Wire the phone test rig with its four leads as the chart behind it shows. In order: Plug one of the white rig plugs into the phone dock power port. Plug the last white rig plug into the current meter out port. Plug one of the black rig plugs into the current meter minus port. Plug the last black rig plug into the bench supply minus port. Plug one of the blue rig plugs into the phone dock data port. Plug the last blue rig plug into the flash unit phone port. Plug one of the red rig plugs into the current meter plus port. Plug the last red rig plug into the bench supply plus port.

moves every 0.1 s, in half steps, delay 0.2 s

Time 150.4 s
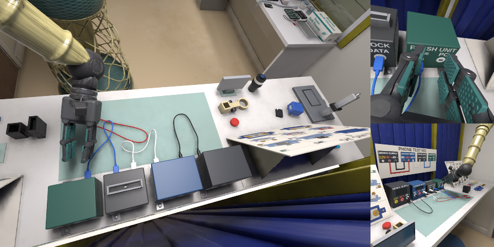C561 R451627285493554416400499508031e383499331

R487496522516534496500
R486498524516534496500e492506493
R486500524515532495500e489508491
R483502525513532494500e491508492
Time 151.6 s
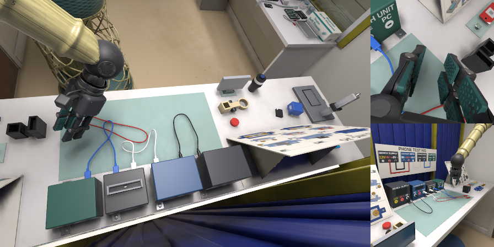C561 R442626302452577457433500574031e380501329

R485500533500536500500
R485500533499536502500
R485502533500536504500e517508498
R488506532499534506500e516510496
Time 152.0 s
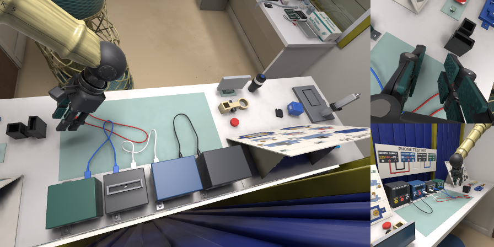C561 R438627310443577472456500590031e381502329

R487510530498534508500e516512496
R487512527499536509500e519516495
R489516526499536509500e518518492
R491522520499534509500
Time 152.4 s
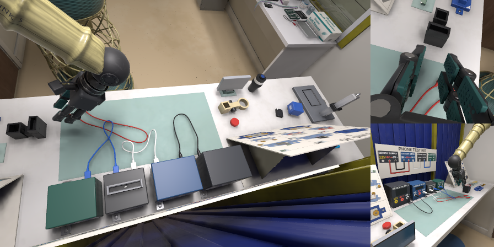C561 R435628317435575487481501598031e384504328

R492526514500534512500
R495528509502534513500
R497530505503532511500
R495532504502526508500e511536481
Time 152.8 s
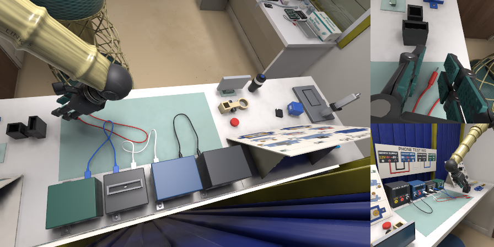C561 R433633321428569505507501600031e389508326

R496530502501516505500e506530485
R497518501
R499506502500502500500
hold
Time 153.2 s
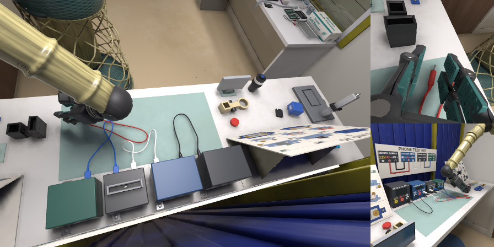C561 R432639322426564520526500596031e393515323

hold
R501506505503500511500
R504514509506502522500
R507518511507502527500
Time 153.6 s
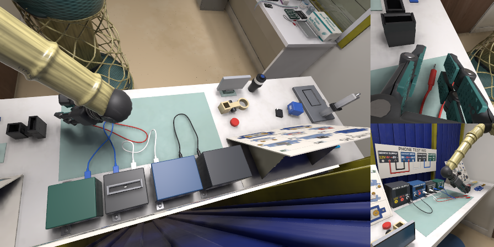C561 R432640322426564521527500596031e393516323

R506518510507500527500
R504518505507500527500e556548500
R506520501506502525500
R503520502505502515500
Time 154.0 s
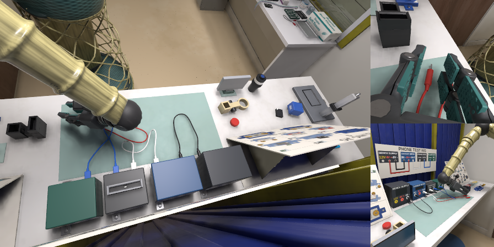C561 R433644324416549524528500596031e405523324

R499516502501500505500
hold
R500502500
hold
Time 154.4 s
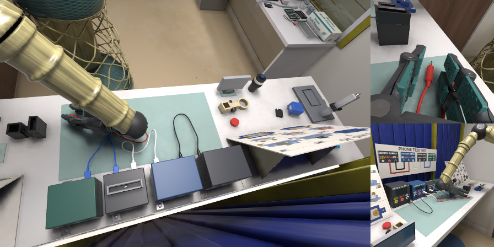C561 R434648324411537527529500596031e412531324

hold
R500502500500500500469
hold
hold
hold
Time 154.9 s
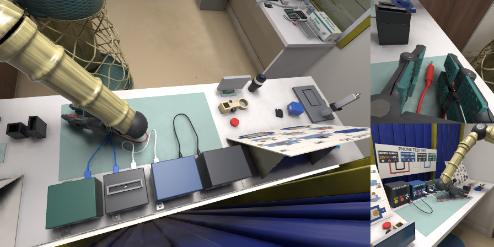C561 R434648324411537527529500596030e413531324

hold
hold
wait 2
R502476501499496497500
R504452500499490495500e501444526
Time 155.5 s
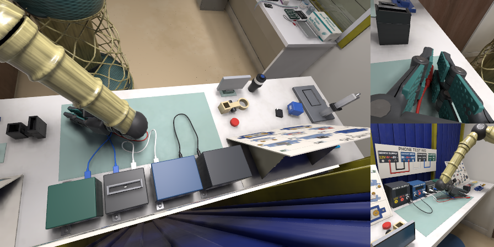C561 R434648324411537527529500596010e413531324

R506440501495480488500e507418543
R508440502496472484500e495418541
R515444497497468482500
R520452493499466481500
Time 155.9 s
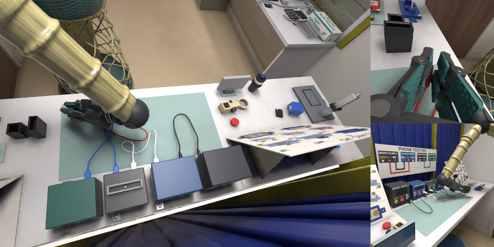C561 R435638324411543516518500598010e413521329

R531460490501466482500
R538468490500466484500
R545480487502466485500e490476513
R549490484502466485500e494488506
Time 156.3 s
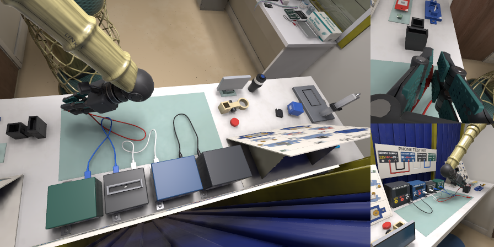C561 R440628322417555494493500600010e409507335

R551496484504466486500
R554500483503466488500
R556500484504464489500
R557500482503462490500e506498506
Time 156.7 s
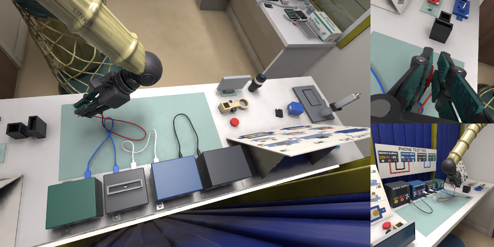C561 R451626318427564475468500595010e408503337

R558500480504462493500e509500505
R559500481503462495500e512500507
R561500482502462497500e517502507
R561500482498462499500e520502509
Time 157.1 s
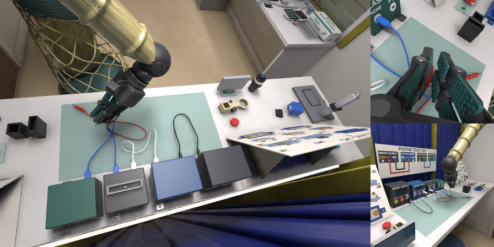C561 R464626314441569459443500582010e411503339

R561500482497462501500
R563500484496460502500
R562500485494462503500
R559500486492464502500e526504515
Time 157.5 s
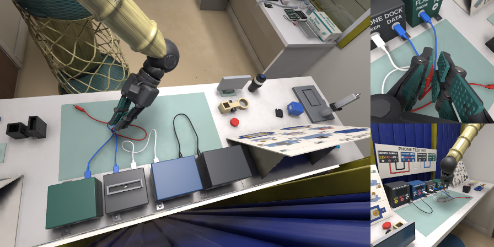C561 R477626310455569443422500562010e415503341

R559500486491464504500e524504514
R557500485488464505500e528502519
R558502488486464504500e531502523
R557502489486464504500e529502522
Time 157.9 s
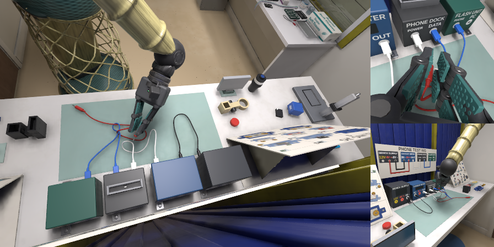C561 R490626307470564429408500539010e422504345

R555502488485464503500e529502522
R553504489483464502500e528504519
R550512490481466501500e529510517
R547520488479466500500e531518514
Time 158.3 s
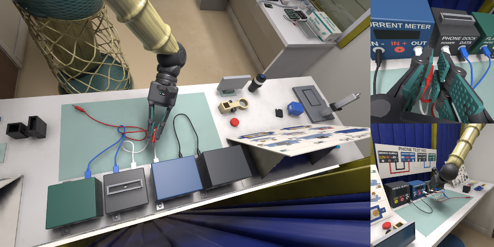C561 R503626304489554417401500513010e429505350

R535532488480466498500
R520542489483468497500
R511548490488476497500
R503546490492486498500e519536488
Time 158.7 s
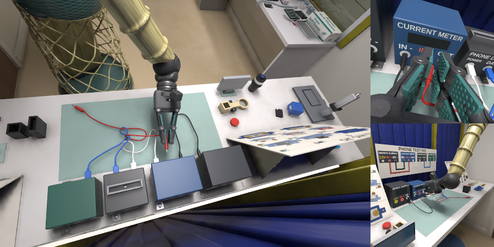C561 R512631301511542410401500488010e435508353

R500530496e509524489
R498510499498498499500
hold
R500498500
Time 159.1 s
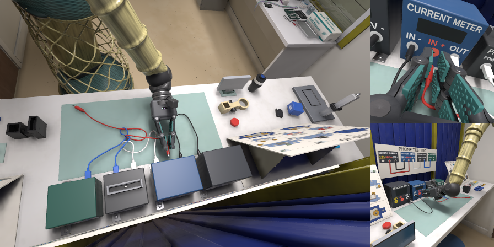C561 R513639300520537409402500478010e439514352

hold
hold
hold
R500498500
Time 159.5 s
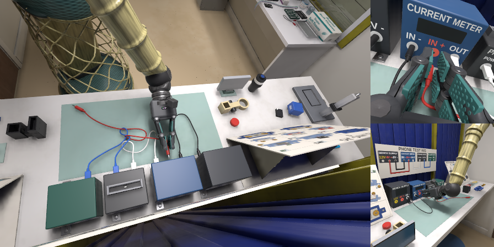C561 R513639300520537409402500478010e439515352

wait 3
R500500500
hold
R499500497
R500496488500498500500
R501496482
R502496480501498498500
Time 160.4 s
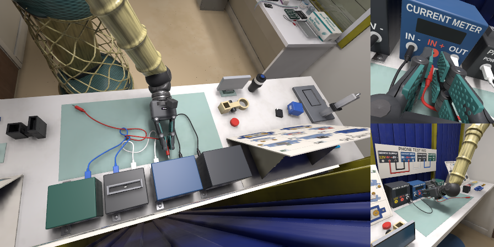C561 R513639299520537409402500478010e439515351

R503500483
R503500488
R503500490
R503498490
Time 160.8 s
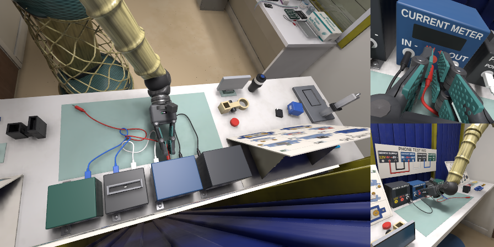C561 R513639295522537410403501477010e438515350

R503498490
hold
R500500496
hold
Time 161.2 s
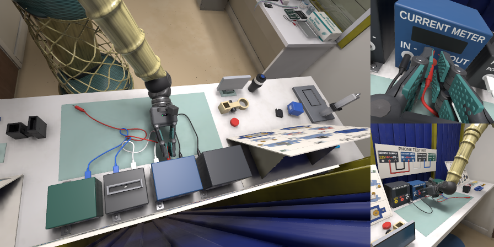C561 R514639293522537410403500477010e437515350

hold
R503500488e497506494
R504500481e496508491
R505500480e500508493
R505500480e500508496
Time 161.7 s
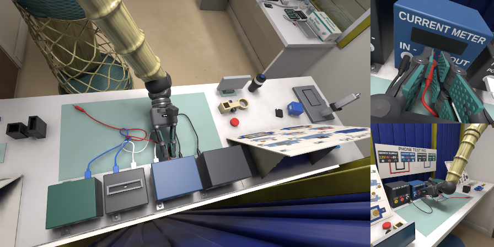C561 R514639292522537410403500477010e437515349

R504500481e500508496
hold
R500498496
R498498503
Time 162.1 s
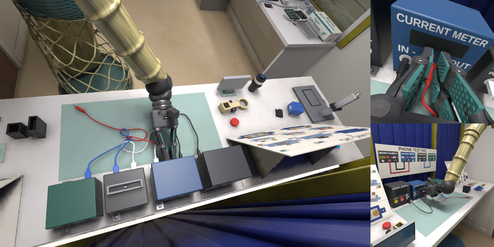C561 R514639291522538410403500477010e437516348

hold
R498498503
hold
hold
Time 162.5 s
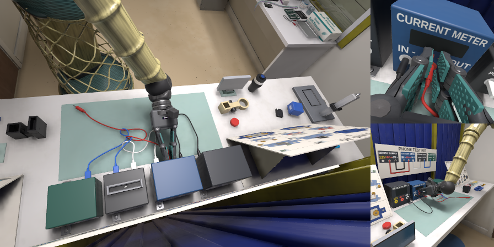C561 R514639291522537410403501477010e437516348

R500498500500500500500
hold
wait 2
R499500502500500500521
hold
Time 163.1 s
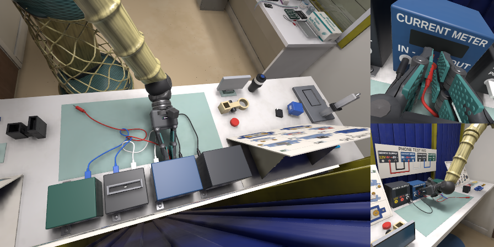C561 R514639291522537410403501476010e437516348

hold
hold
R499490506
R495464520497502501500
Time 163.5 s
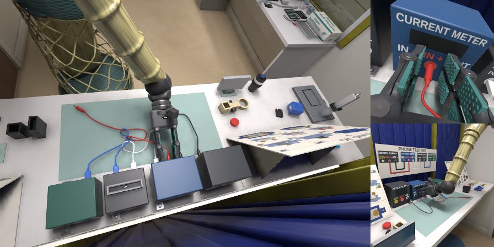C561 R514639291522537410403501476031e437516348

R489446531502508501500e486456520
R481452533508520502500e482460515
R471466525512530503500
R467478520515534502500
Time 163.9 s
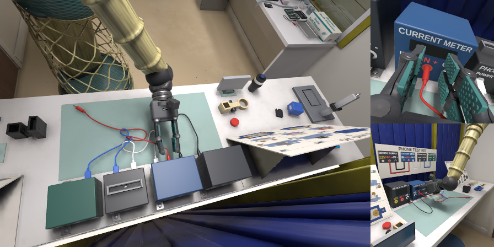C561 R512631296518538409402501481031e435510351

R460484521516534500500
R455492522516534500500e483492493
R451496520514536499500e482498487
R452500518514536499500e483500485
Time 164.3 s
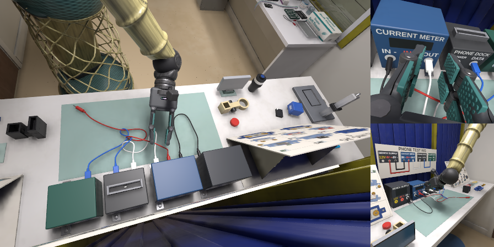C561 R504626301496548413400501505031e432505353

R451500520514536499500e483500485
R449500519513536498500e482500483
R449502519511536497500e481502482
R449502519511536497500e478502482
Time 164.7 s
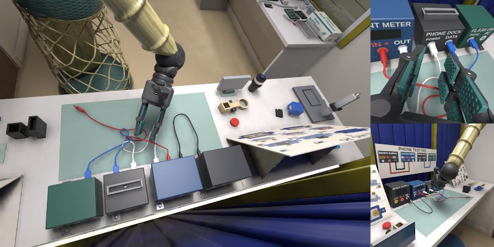C561 R494626305475557422405501531031e428504350

R448502521509536496500e478500482
R447500523507536495500e476500481
R446500524507538495500
R445502523507538495500
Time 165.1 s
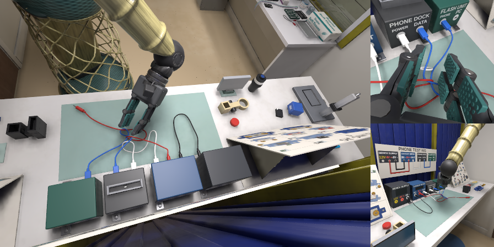C561 R483626310459564435416501554031e423504346

R446500524506538497500
R446500524504538498500e473502482
R446500524504538498500e470502480
R445500526503538499500e472500481
